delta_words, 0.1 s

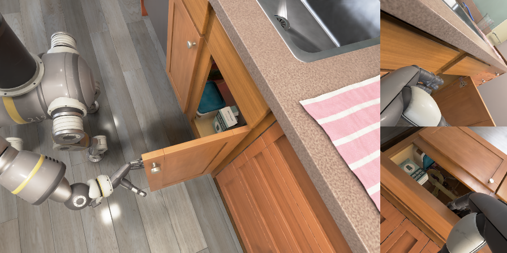R -48 739 141, 97 20 -16, 13 17 98, 81, tips 13 -11 103, 17 90 104, 4 90 105, -11 90 102, -23 86 87. L -71 447 709, -4 14 -99, -95 -32 -1, 81, tips 13 10 103, 18 -89 104, 3 -89 105, -11 -90 102, -24 -88 86. Camera 1299, 11 91 41, 99 -12 0

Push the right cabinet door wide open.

R right 12 near 37 cw 2t500500500i500499500m500500500r500500500l499502499 L up 1 tipaway 0
